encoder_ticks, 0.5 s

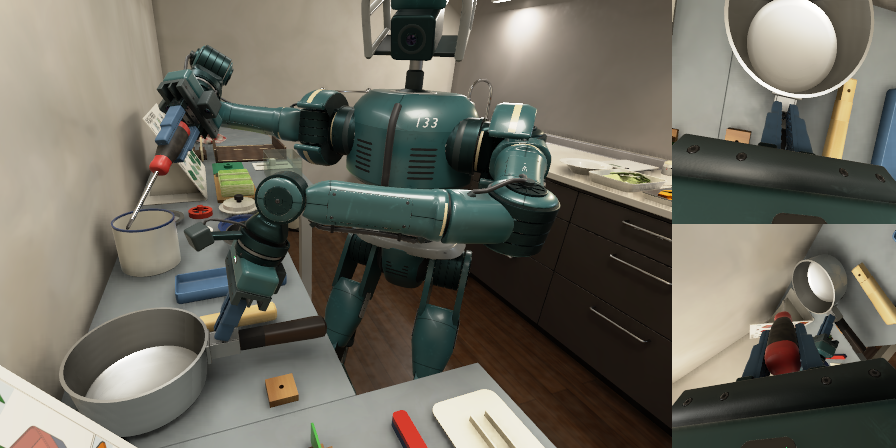R joints 99 79 -69 130 79 -64 -42, 464 -253 1150, 78 29 -55, -57 0 -82, 29. L joints 85 8 -84 75 -107 70 25, 561 -79 934, 31 -30 -90, -69 -73 0, 8. Torso joints 355. Base. Camera 859 244 1280, -82 -41 -40, -47 88 3
3176,2944,1259,3522,2947,1320,1566,29,3012,2134,1093,2898,833,2849,2330,8,355,0,0,2048

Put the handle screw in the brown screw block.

3176,2944,1259,3522,2946,1320,1566,1,3036,2133,1108,2897,851,2872,2327,0,355,0,0,2048
